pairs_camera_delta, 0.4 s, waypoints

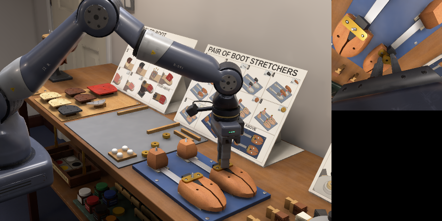R 150 130 1094, 0 93 36, -15 -36 92, 23. Base. Camera 577, 2 -93 -36

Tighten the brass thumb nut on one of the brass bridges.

position x=+0 y=+1 z=+0 rotation rx=+0.0 ry=+0.0 rz=+0.1 grip=+15
